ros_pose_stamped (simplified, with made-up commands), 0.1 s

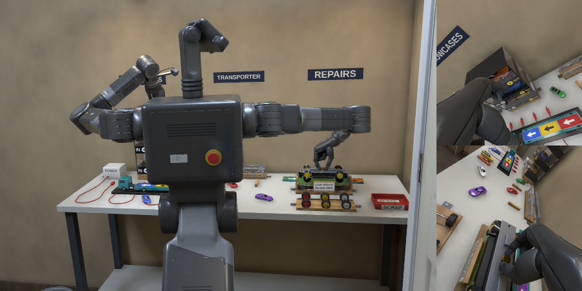R 452 -482 104, 1 0 -100, 33 94 0, 4, tips 17 34 124, 16 61 125, 7 45 63, -10 43 55, -22 42 50. L 475 194 366, 0 0 -100, -100 0 0, 96, tips 15 12 123, 21 -106 124, 4 -106 125, -13 -107 122, -28 -104 102. Base. Camera -1241 -144 669, 96 6 -26, 5 -100 -5
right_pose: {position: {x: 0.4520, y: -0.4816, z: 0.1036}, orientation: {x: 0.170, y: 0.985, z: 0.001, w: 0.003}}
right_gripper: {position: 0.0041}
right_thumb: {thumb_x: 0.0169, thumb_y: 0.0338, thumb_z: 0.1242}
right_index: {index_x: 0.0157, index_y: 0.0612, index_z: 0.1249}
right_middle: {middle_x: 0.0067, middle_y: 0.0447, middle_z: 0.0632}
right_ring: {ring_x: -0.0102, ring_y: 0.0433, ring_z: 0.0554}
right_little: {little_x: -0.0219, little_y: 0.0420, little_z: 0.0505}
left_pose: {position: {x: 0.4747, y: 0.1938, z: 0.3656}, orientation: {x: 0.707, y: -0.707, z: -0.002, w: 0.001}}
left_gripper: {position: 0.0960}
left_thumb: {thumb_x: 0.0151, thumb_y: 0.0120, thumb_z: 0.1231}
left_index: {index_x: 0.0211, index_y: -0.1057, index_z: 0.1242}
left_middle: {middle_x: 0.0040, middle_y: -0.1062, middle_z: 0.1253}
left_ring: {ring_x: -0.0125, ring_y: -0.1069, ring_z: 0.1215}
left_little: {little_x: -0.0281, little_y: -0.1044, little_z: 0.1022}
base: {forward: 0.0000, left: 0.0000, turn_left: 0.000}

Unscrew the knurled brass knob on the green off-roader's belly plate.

right_pose: {position: {x: 0.4518, y: -0.4809, z: 0.1031}, orientation: {x: -0.095, y: 0.995, z: 0.000, w: -0.001}}
right_gripper: {position: 0.0000}
right_thumb: {thumb_x: 0.0171, thumb_y: 0.0454, thumb_z: 0.1207}
right_index: {index_x: 0.0173, index_y: 0.0503, index_z: 0.1213}
right_middle: {middle_x: 0.0067, middle_y: 0.0448, middle_z: 0.0632}
right_ring: {ring_x: -0.0103, ring_y: 0.0436, ring_z: 0.0552}
right_little: {little_x: -0.0215, little_y: 0.0419, little_z: 0.0505}
left_pose: {position: {x: 0.4753, y: 0.1939, z: 0.3653}, orientation: {x: 0.707, y: -0.707, z: -0.002, w: 0.001}}
base: {forward: -0.0002, left: 0.0000, turn_left: 0.000}
